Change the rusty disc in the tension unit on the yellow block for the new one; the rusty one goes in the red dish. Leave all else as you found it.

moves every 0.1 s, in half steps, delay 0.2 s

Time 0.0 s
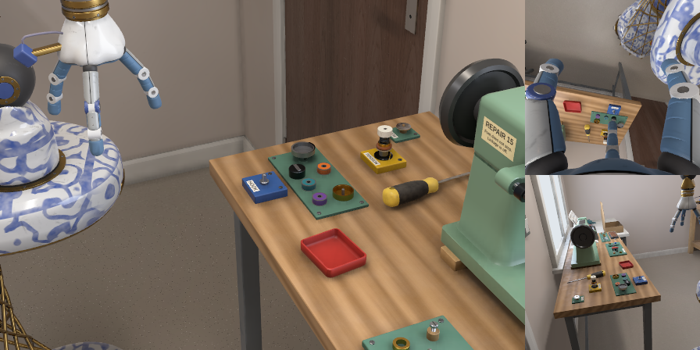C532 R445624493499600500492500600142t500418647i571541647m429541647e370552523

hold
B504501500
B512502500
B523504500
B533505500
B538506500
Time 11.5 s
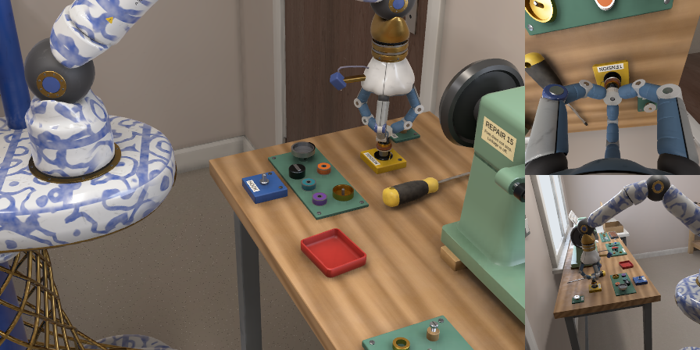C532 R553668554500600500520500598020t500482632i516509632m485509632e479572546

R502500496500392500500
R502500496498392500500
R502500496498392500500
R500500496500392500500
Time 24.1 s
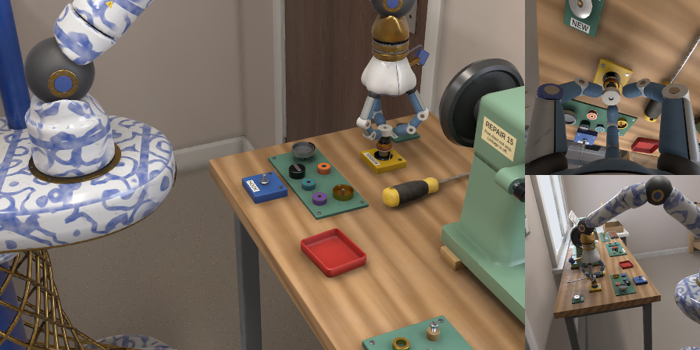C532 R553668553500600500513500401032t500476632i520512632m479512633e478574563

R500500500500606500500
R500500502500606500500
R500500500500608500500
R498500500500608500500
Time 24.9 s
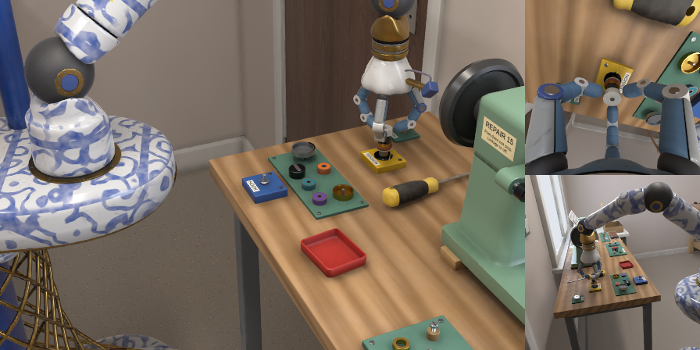C532 R553668553500600500400500493032t500476632i520512632m479512633e479579574

hold
hold
Rt500503501i498498501m503498500
Rt500505501i496497501m505497500
Ri496497500
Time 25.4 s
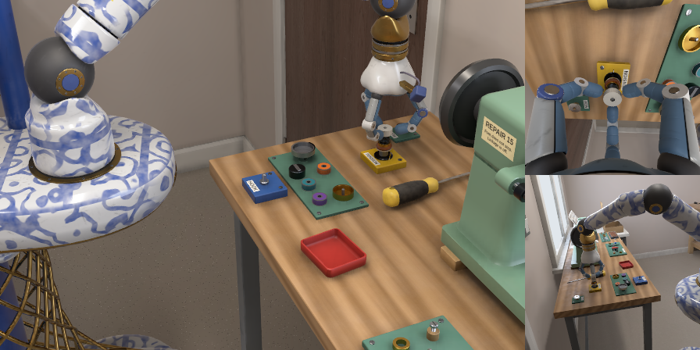C532 R553668553500600500401500511032t500476632i520512632m479512633e479580576

Rt500504500i495497500m505497500
Rt500504499i495497499m501500499
Rt500500499i497499499m503498498
Rt500504496i493496494m508495494
Rt500506495i491495492m511493492
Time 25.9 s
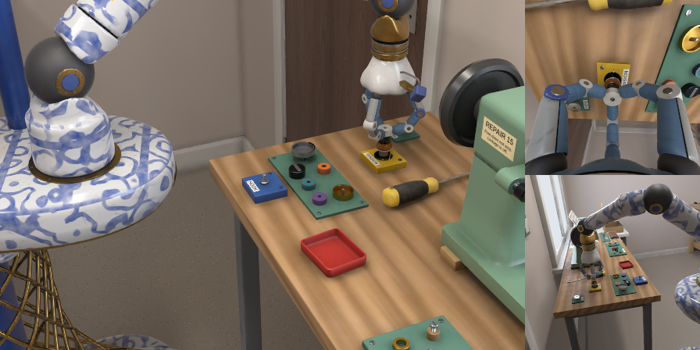C532 R553668553500600500401500511022t500481633i516509633m483510633e479580576

R500498500500492500500t500506496i491495493m511494493e502504504
R502498500500456500500t500505497i492495495m510495494
R502498500500416500500
R500496500500396500500i491494494m510495494
R500496500500390500500t500506496i490494493m512494492
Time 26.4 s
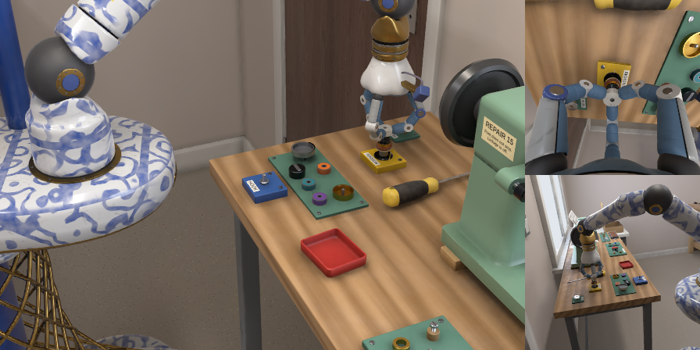C532 R553668553500600500400500497020t500482631i515509632m484509632e479580576

R500498500500390500500t500507496i489493492m513493492
R500498498500392498500t500508495i488493491m513493491
R500498500500392498500
R500496500500392500500i488493492
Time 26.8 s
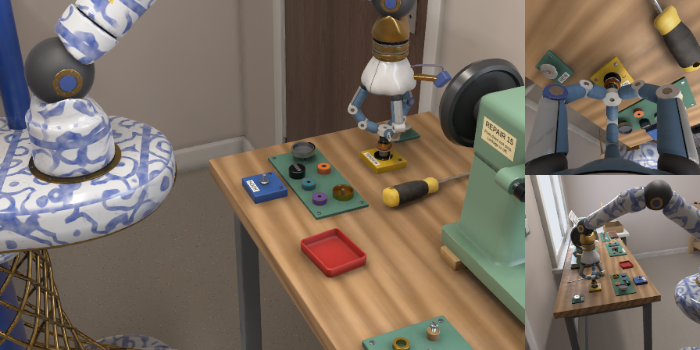C532 R553668554500600500433500426020t500482632i515509632m484509632e479577570

R500496498500392500500
R500498498500392500500
R500498498500392500500
R500498498500392500500
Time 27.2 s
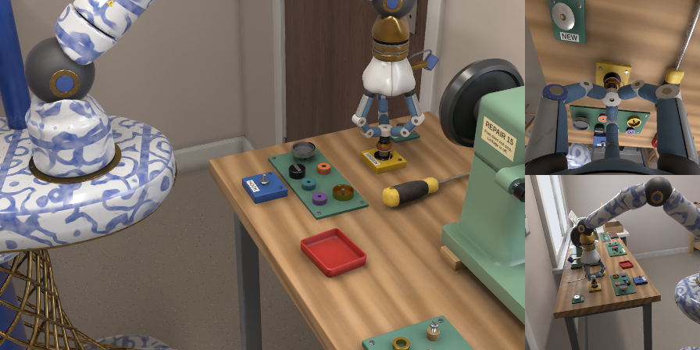C532 R553668554500600500508500400019t500482632i515508632m484508632e479575564

R500498498500392500500
R500498498500392500500
R500498498500392500500
R500498496500392498500
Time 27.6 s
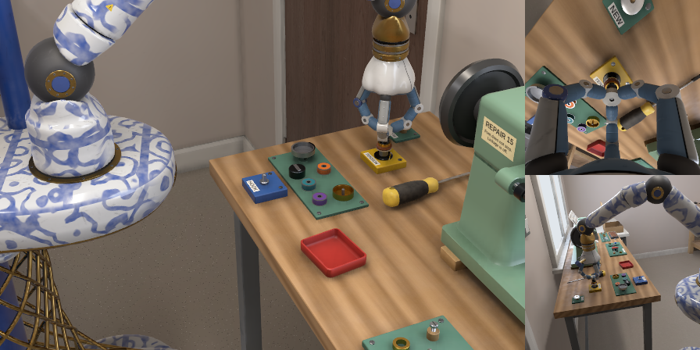C532 R553668554500600500578500437019t500481632i515508632m484508632e479573559

R500498496500392498500
R500498496498392500500
R500498496498392500500
R500498496500392500500
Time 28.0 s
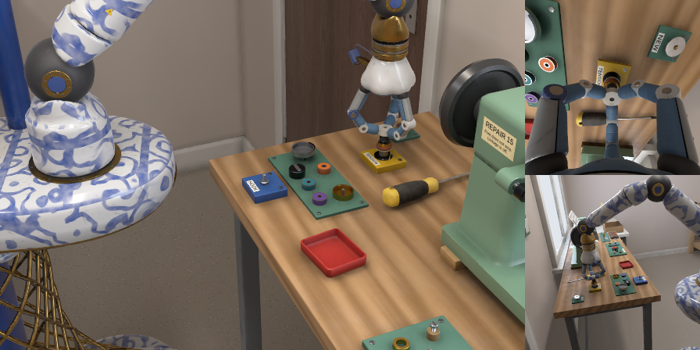C532 R553668554500600500599499514019t500481632i515508632m484508632e478572553

R500498496500392500500
R502498496498392500500
R502498496498392500500
R502498496500392500500
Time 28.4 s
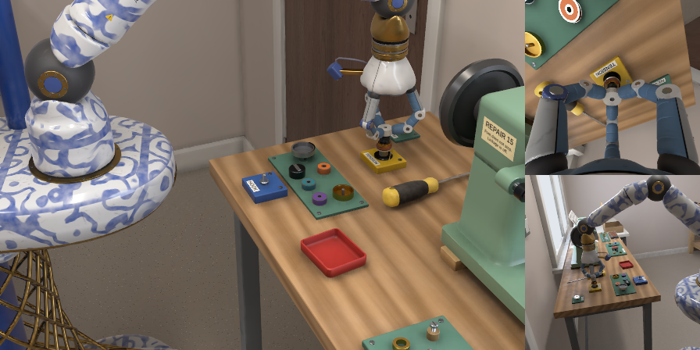C532 R553668554500600500557500582019t500482632i515508632m484508632e479572547

R502498496500392500500
R502498496500392500500
R502498496498392500500t500507496i487492490
R502498496498392500500
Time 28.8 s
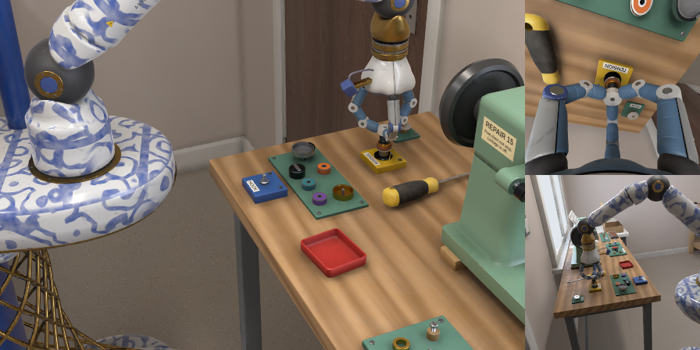C532 R553668554500600500480500598019t500482632i516509632m484509632e479573542

R502498496500392500500
R502498496500392500500
R502498496500392500500
R502500496500400500500
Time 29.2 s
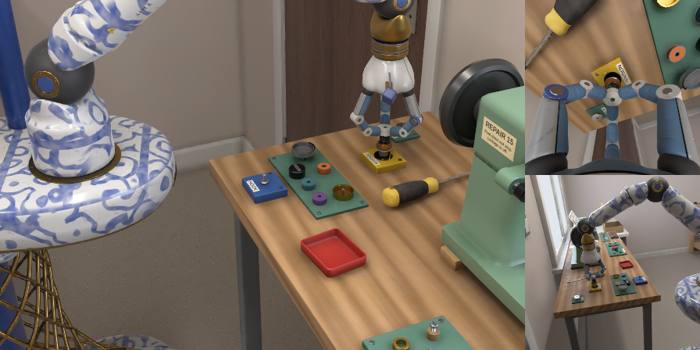C532 R553668554500600500415500552019t500482632i515509632m484509632e480574536

R502500496500438500500
R500498498500478500500
hold
hold
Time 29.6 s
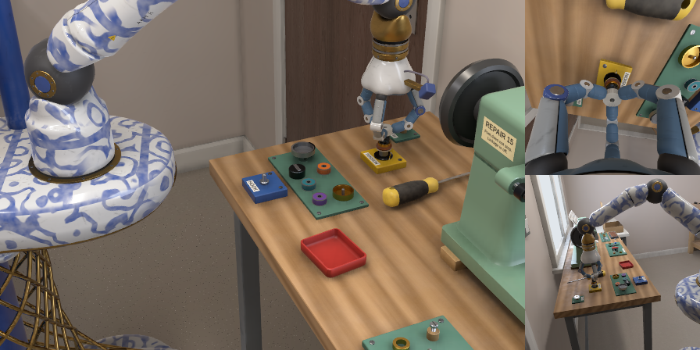C532 R553668554500600500401500488019t500482632i514509632m483509632e480576531

Rt500504498i494496496m508496496
R502498498500504500500t500501500i499500500m501500500
Rt500499500i501500500m499500500
R500498498500510500500t500498500i502500500m499500500
R500498498500546500500t500497499i502500499m499500499
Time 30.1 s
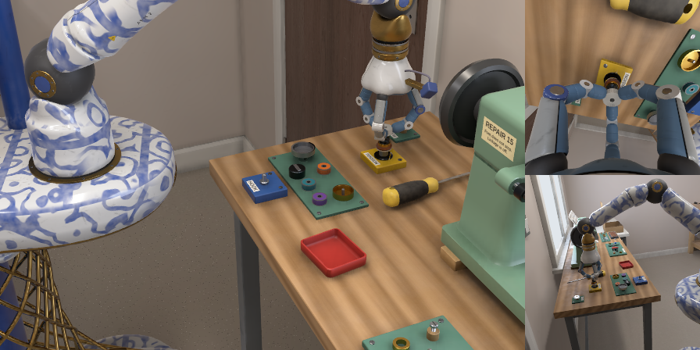C532 R553668554500600500401500486021t500482632i515509632m482509633e480576531

R500500500502586500500t500497500i502501500m499501499
R500500500502606500500t500497500i503502500m498501499e497488532
R498500500500610502500m498500499
R498500502500608502500
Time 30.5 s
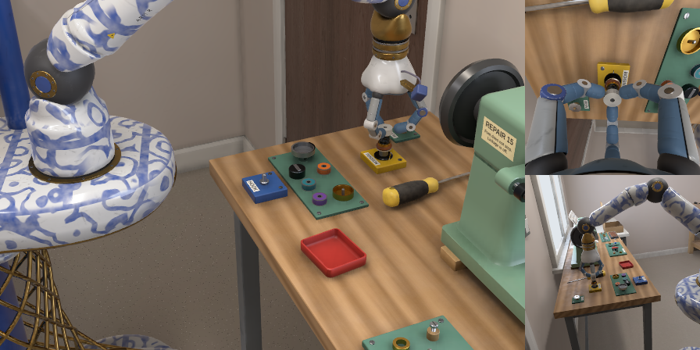C532 R554667553501600500402501520026t500479632i517510632m480511633e480575533

R500500500500608500500t500499500i502501500m500500499
R500500500500608500500m501500500
R500500500502608500500
R500500500502608500500
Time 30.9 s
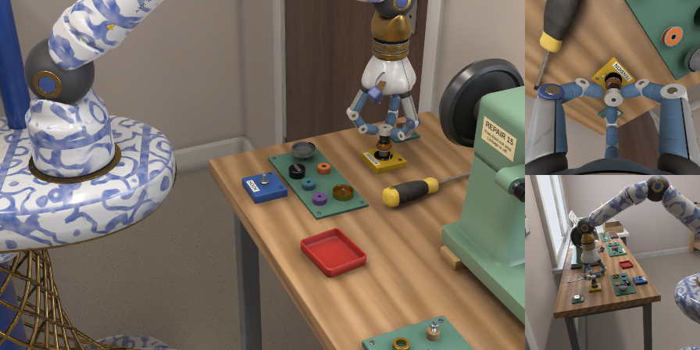C532 R554668553500600500448500585030t500477632i519511632m478511632e479573540

R500498500500608500500m500501500
R500498502500608500500
R500500502500608500500
R500500500502608500500
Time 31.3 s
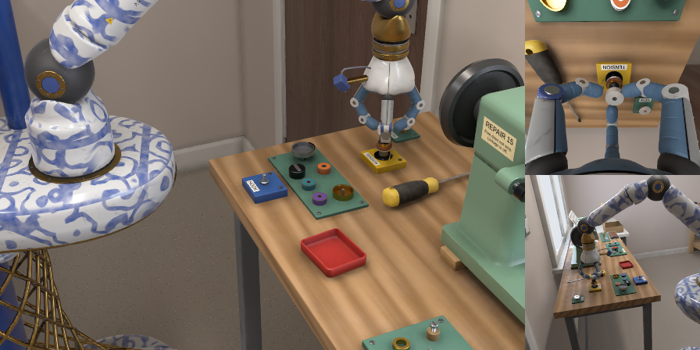C532 R553668553500600500526500597031t500477632i520512632m479511632e479572545

R500500500502608500500
R498500498500606502500
R500500500500606502500
R500500500500608500500
